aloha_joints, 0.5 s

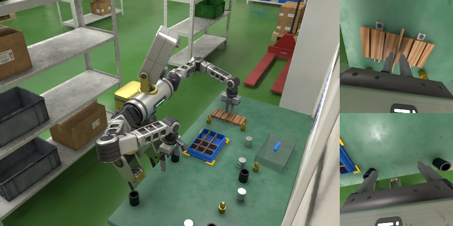R joints 124 60 -112 138 -73 83 -106, 291 -201 142, 0 0 -100, 0 -100 0, 110. L joints 74 91 -80 108 88 -85 -73, 344 453 55, 0 0 -100, 100 -1 0, 19. Torso joints 388. Base. Camera 758 -1018 1059, -41 71 -57, 86 51 1
[1.297, 1.588, -1.395, 1.892, 1.542, -1.480, -1.275, 0.17, 2.166, 1.047, -1.958, 2.404, -1.276, 1.452, -1.858, 1.00, 0.388, 0.000, 0.000, 0.000]

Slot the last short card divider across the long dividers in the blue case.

[1.265, 1.579, -1.417, 1.887, 1.521, -1.430, -1.272, 0.17, 2.166, 1.048, -1.958, 2.404, -1.277, 1.452, -1.858, 1.00, 0.388, 0.000, 0.000, 0.000]
